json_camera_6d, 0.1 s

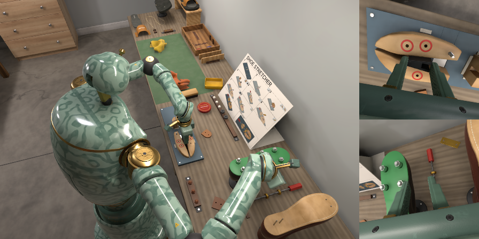R 350 190 859, 57 24 79, 31 82 -48, 32. L 25 91 1180, 4 66 75, -28 -72 64, 39. Base. Camera 1015, -4 -66 -75
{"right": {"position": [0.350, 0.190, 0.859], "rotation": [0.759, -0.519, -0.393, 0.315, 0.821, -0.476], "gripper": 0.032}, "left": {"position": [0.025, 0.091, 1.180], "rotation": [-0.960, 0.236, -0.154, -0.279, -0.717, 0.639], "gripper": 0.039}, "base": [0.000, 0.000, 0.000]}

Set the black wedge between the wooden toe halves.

{"right": {"position": [0.349, 0.190, 0.859], "rotation": [0.759, -0.519, -0.393, 0.315, 0.821, -0.476], "gripper": 0.032}, "left": {"position": [0.026, 0.096, 1.183], "rotation": [-0.960, 0.235, -0.154, -0.279, -0.717, 0.639], "gripper": 0.029}, "base": [0.000, 0.000, 0.000]}
